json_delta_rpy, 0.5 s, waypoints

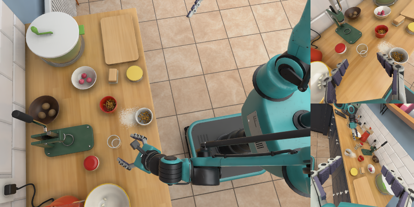R 409 -454 363, 61 67 -43, 79 -47 40, 116. L 660 -23 146, 53 -41 -74, -61 -79 0, 90. Camera 568 79 1015, -5 -29 -96, -98 17 0

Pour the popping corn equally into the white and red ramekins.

{"done": true}
